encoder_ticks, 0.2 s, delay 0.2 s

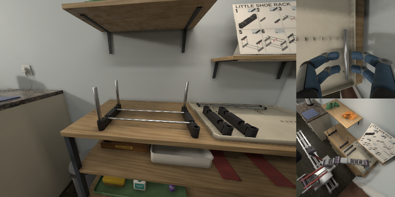R joints 46 32 62 -6 66 45, 790 -532 49, 17 -30 -94, -1 -95 30, 25, tips 18 -21 131, 18 20 130, -18 20 131, -18 -20 131. Torso joints 95. Base. Head 7 18. Camera 327 201 271, 94 11 -31, 12 -99 0
2569,2412,2756,1984,2804,2555,25,18,-21,131,18,20,130,-18,20,131,-18,-20,131,95,0,0,2048,2127,2252

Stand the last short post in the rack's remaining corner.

2549,2463,2691,1925,2866,2595,25,18,-21,131,18,19,130,-18,20,131,-18,-20,131,95,0,0,2048,2125,2252
